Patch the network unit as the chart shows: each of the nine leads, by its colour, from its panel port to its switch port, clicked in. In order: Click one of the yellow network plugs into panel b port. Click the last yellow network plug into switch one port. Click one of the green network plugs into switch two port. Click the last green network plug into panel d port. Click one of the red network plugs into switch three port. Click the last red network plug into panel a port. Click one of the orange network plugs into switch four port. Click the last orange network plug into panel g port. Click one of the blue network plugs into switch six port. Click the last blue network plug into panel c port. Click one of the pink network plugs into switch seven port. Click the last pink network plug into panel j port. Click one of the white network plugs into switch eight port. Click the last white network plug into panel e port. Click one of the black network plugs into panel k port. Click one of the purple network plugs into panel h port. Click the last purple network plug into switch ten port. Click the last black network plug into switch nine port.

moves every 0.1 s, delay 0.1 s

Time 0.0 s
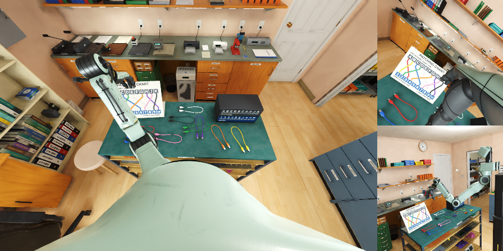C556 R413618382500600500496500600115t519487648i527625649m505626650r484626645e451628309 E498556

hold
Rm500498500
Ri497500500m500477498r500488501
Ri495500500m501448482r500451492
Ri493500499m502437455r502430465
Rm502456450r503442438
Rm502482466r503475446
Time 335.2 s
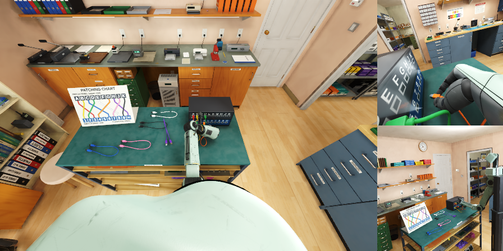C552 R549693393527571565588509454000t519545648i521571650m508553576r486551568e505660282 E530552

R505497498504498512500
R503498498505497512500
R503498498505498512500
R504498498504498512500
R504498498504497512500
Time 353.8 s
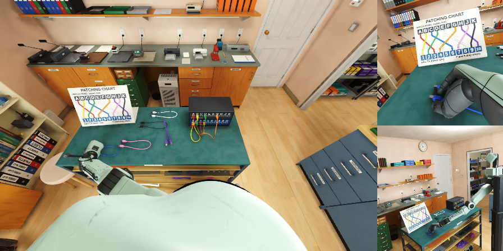C552 R326700353430571512517500598011t521535649i521577650m508553590r487548580e433627280 E530552

hold
Rt498503500i500497500
Rt498505500i500495500
Ri500495500
Rt498505500i501495500
Rt498505500i501495500
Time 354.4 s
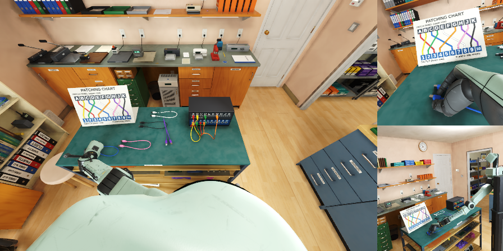C552 R326701353430571512517500598005t521538649i521573650m508552590r487548580e433627280 E530552

Rt498505500i501495500
Rt498506499i501495500
Rt498506498i500496498m500500499
Rt498510496i501491496m500500496r500500497
Rt499514495i502487495r500500496
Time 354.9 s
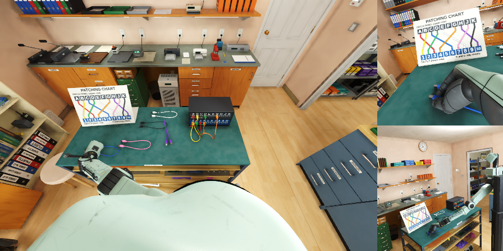C552 R326700353430571512517500598000t522542650i522569651m508553590r487548580e433627280 E530552

Ri502488496m500500496
Rm500500496r500500496
Rt499512496m500500496
Ri502488496m500500496r500500497
Rm500500496r500501497
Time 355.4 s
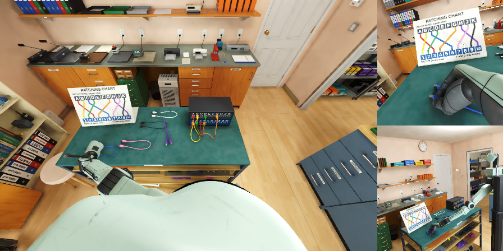C552 R326701353430571512517500598000t522543649i522569650m508553583r487548574e433627280 E530552

R501496501
R501487501m500500497r500501497
R500479500t499508498i501491498m500500497r500501497
R500470503500500501500t500505499i501495499m500501498r500501498
R501461508501501502500i501494498r500501499
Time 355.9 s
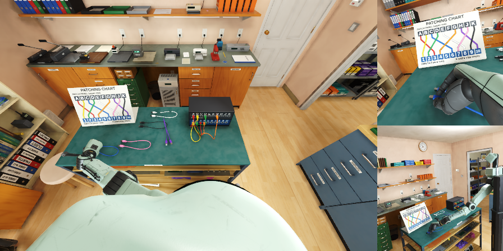C552 R326696353431571512518500598000t520543648i522569650m508553578r487550569e437632278 E530552

R502454512502502503500t501506498m500500501r500501500
R502451515502503504500t501508498i501493498
R503450516501503505500t501509497i501491497m500500499
R503449515501502505500t501510497i501490497r500501499
R503449514501502504500t501511497i502488496
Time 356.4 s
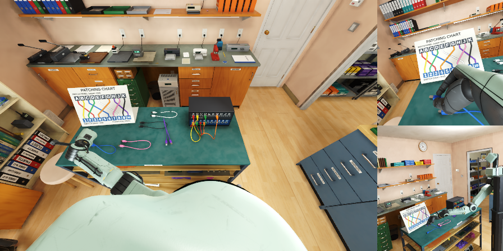C552 R327670360427566517522499598000t520543649i521569650m509553577r487551568e441636278 E530552

R504449514501502504500t501512496i502487495
R505449513500502504500t501508498i501491497
R505449512500502504500t501507498i501493498
R505448512500501504500t501506498i501495498r500500501
R506449512500501504500m500500501r500499501
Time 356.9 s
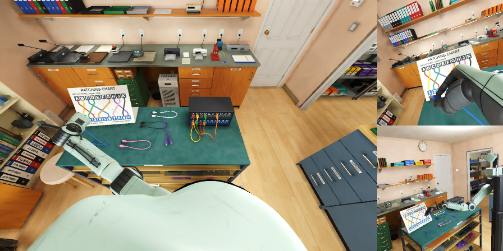C552 R330642367423560520525500597000t520542649i522569650m509554576r486552567e440632282 E530552

R506448511500501504500
R506448510499501504500t501505499m500500502r500499501
R507448510499501504500
R509449510500501504500
R509449510500501504500
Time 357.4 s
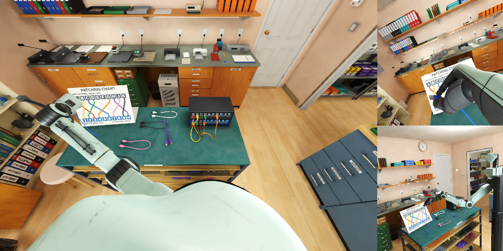C552 R333613373419554521527503596000t521542649i522569650m509554578r487551569e437625289 E530552

R510448510499500504500
R511448509499500504500
R511449509499501504500
R512449509499501503500
R514449508499500503500
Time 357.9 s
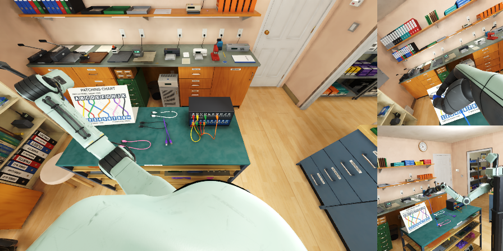C552 R338584379415548522528507596000t521542649i522569650m509554578r487551569e433613297 E530552

R515450508499500504500
R516450508498500504500
R519450508498500504500
R520451508499500504500
R522452508498500504500
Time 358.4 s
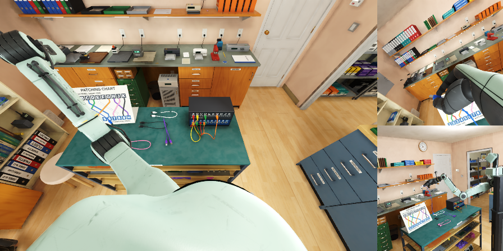C552 R347556383412542521528511595000t521542649i522569650m509554578r487551569e432598306 E530552

R524453508498500505500
R528456510498500505500
R532459511497500506500
R538466514497500507500t502506498r500500501
R543475518496499508500
